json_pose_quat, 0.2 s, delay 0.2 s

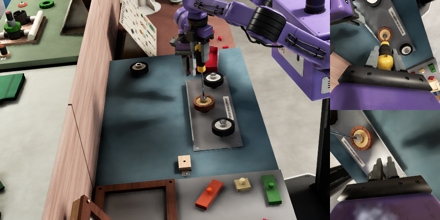R 432 -236 105, 10 33 -94, 79 -60 -13, 16. L 417 -115 239, 0 0 -100, -51 86 0, 35. Base. Camera 819 1413 1123, -13 -81 -57, -97 23 -10
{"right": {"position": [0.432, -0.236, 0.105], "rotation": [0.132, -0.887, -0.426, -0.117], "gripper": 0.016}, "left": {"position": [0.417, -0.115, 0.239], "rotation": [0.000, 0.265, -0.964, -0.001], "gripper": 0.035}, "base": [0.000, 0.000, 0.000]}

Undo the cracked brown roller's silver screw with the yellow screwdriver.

{"left": {"position": [0.417, -0.114, 0.234], "rotation": [-0.001, 0.397, -0.918, -0.003], "gripper": 0.025}}
